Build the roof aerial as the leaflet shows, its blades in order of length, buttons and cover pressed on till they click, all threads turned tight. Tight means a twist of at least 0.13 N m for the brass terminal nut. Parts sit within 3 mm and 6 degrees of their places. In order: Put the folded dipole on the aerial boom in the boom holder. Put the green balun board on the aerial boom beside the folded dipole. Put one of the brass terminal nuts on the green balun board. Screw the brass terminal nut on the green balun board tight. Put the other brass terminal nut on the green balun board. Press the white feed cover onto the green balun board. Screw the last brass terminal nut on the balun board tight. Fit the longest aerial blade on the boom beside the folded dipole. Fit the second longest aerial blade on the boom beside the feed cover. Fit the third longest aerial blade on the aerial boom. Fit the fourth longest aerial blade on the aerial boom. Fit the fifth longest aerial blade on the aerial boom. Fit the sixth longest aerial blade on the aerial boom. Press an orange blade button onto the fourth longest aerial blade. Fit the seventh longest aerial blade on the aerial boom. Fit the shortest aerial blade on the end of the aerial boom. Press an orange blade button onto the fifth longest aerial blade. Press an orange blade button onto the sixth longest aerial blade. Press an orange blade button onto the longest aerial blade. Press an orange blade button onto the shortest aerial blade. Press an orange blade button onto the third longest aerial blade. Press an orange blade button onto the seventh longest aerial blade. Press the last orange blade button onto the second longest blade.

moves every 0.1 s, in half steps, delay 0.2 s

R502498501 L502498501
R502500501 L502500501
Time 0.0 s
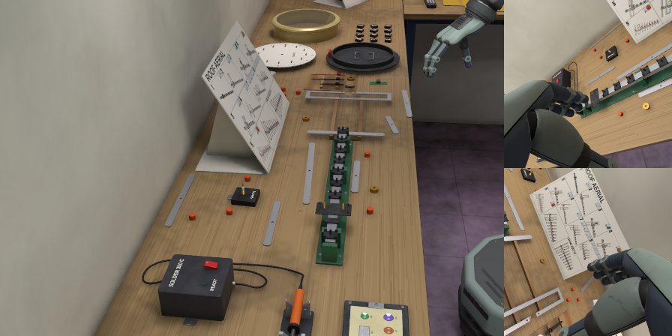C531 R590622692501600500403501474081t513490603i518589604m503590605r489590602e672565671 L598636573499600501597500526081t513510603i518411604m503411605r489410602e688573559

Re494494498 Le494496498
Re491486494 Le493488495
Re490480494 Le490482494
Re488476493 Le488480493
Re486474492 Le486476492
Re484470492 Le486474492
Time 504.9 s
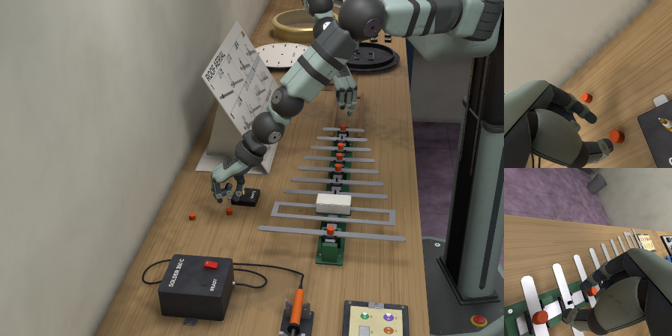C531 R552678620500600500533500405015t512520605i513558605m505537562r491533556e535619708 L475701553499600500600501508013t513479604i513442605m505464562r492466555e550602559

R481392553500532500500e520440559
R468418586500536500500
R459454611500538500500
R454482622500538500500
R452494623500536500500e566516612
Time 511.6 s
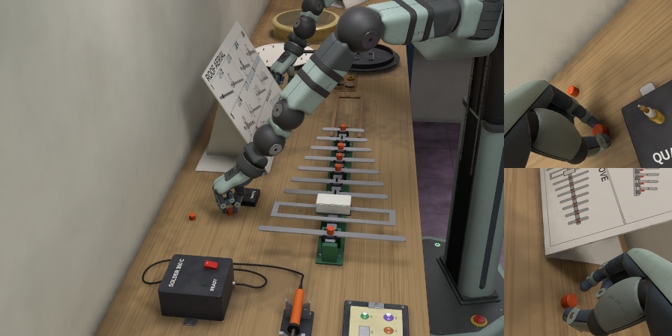C531 R515707712500600500417500444014t512521604i513558605m505537562r491533556e582623765 L475709553499600500600501508004t513473604i513450605m506462553r492465547e548609560

hold
R502498501
hold
Rt500502500i500498500
Rt500505500i500495500
Ri500495500
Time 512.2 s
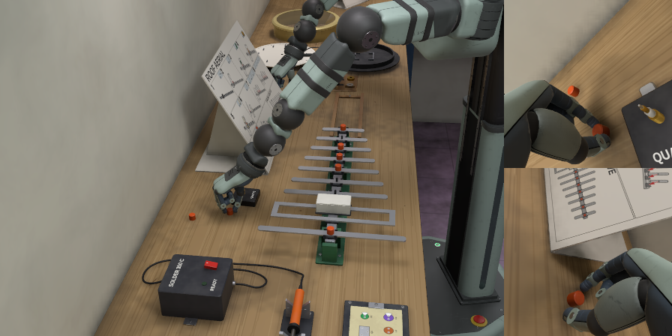C531 R516710712500600500417500444014t512521604i513558605m505537562r491533556e581624765 L475709553499600500600501508004t513473604i513450605m506462553r492465547e548609560

Rt500504500i500495500
Rt500504500i500495500
Rt500504500i501495500
Rt500501500i500497500
Rt501504498i501495498r500500499
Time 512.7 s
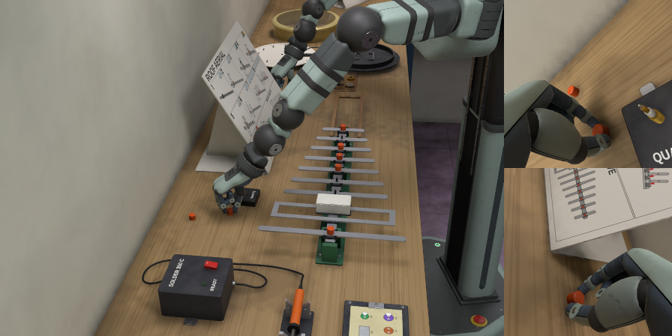C531 R516710712500600500417500444005t512527605i513552606m505537562r491533556e581624765 L475709553499600500600501508004t513473604i513450605m506462553r492465547e548609560

Rt501509497i501491497m500500497r500500497
hold
hold
Rt501507498i501494498m500500497r500500498
Rt500505499i500496499r500500498
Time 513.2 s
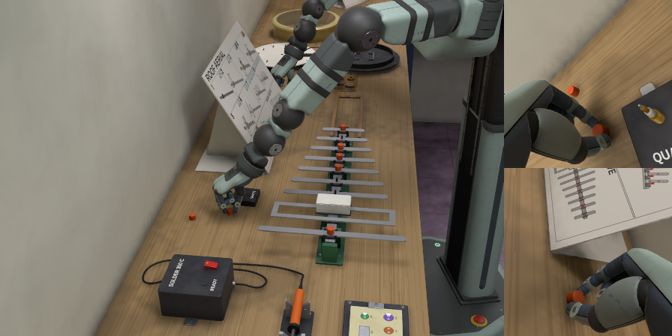C531 R516710712500600500417500444004t513527604i513550605m505537560r491534553e581624765 L475709553499600500600501508004t513473604i513450605m506462553r492465547e548609560

Rt500504499i500497499m500500497
Rr500501499
R503496499
R503488499 L503488499
R501478498 L503476499
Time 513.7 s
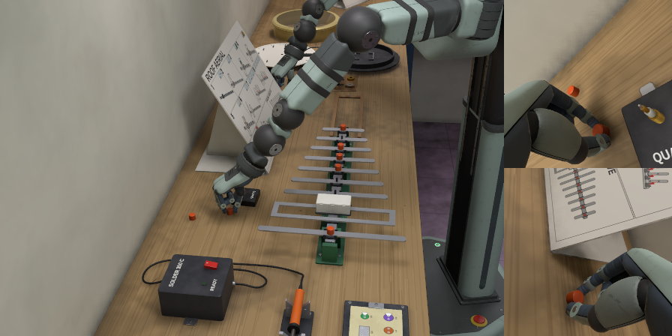C531 R516710712500600500417500444004t512527604i513551605m505537556r491534551e581624765 L475709553499600500600501508004t513473604i513450605m506462553r492465547e548609560

R501462498 L503458499
R503448499 L504440500500502500500
R502434501 L508420501500506500500
R502422501t501504499m500500501 L523410502500514500500e529426481
R503426499 L562424505500526500500
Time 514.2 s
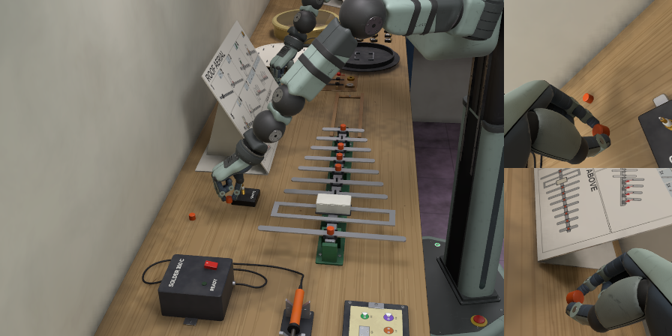C531 R515701712500600500417500444004t512527604i513551605m505537556r491534551e584621766 L476698553499600500600501507004t513473604i513450605m506462553r492465547e550602559

R503438497 L601446510500538500500
R503454499 L624470512500542500500
R501466498 L632488515501544498500
R500484500 L632498515501544498500
R500494500 L630502515503544499500
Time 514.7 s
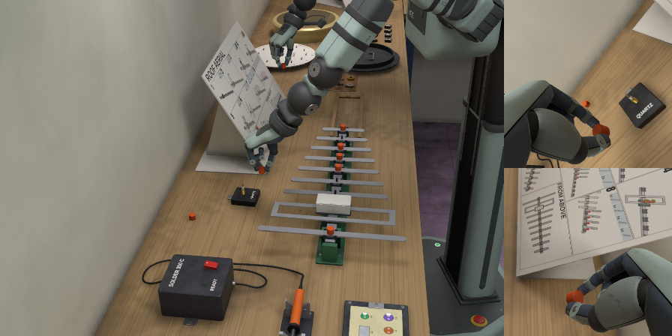C531 R515685712500600500417500444004t513527604i513551605m505537557r491534551e587616767 L495683555499600499598501481004t513473604i513450605m506462553r492465547e563580550

L620506513503542499500
L609510513500538500500
L588518511500530500500
L566526507501524498500
L540530503501516498500e503522482
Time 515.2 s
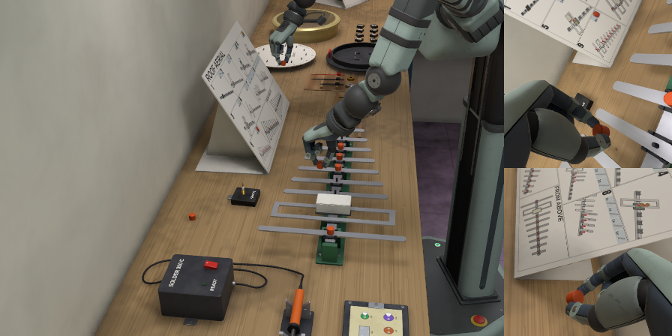C531 R515683712500600500417500444004t513527604i513551605m505537557r491534551e587616767 L530685560499600500582501443004t513473604i513450605m506462553r492465547e577574541

L519528501
L509516499
hold
hold
L502500501498500499500
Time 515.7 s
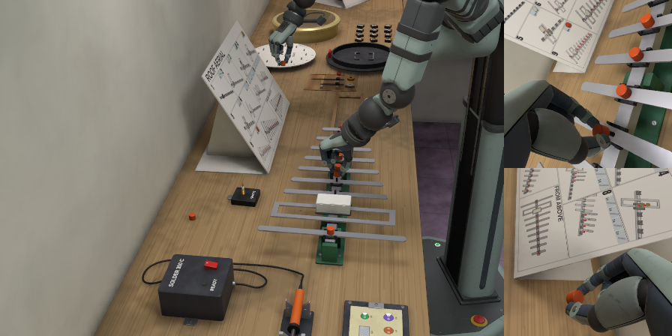C531 R515683712500600500417500444004t513527604i513551605m505537557r491534551e587616767 L538691560499600501576501435004t513473604i513450605m506462553r492465547e578579537

L501504503
L501506503
L502508501
L503508499
L503508499
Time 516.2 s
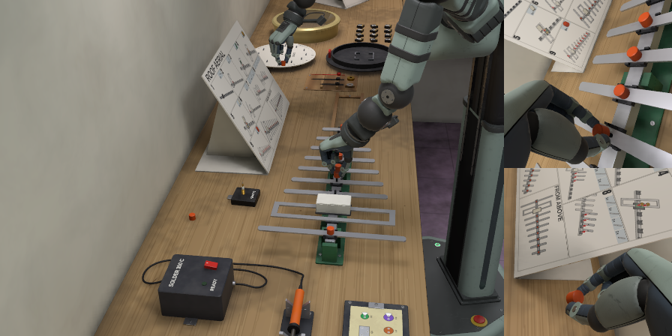C531 R515683712500600500417500444004t513527604i513551605m505537557r491534551e587616767 L538692561500600500576500435004t513473604i513450605m506462553r492465547e577579537

L502508501
L502508501
L502508501
L503506499
hold
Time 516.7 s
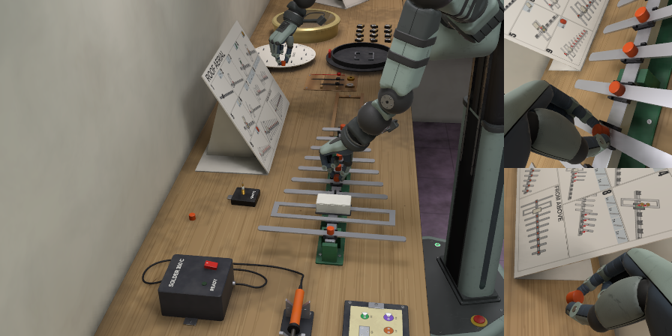C531 R515683712500600500417500444004t513527604i513551605m505537557r491534551e587616767 L538695561500600500576500435004t513473604i513450605m506462553r492465547e576582536

hold
L503500499t501496499i501504499
Lt500501500i500501500
Li500499500
Lt500501500
Lt500501500i500499500
